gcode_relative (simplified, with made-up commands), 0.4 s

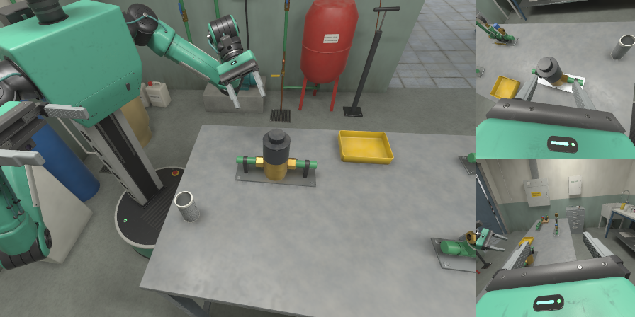R 511 -240 431, 86 50 -7, 50 -86 10, 110. L 585 191 256, 64 -37 -68, -73 -56 -39, 72. Base. Camera 937 -292 673, -44 50 -75, 81 58 -9

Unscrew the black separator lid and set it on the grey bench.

T1 G91 G1 X0.1 Y0.3 Z0.0
T2 G91 G1 X34.2 Y-6.8 Z-7.5 A13.5 B9.7 C-2.0 S72.0
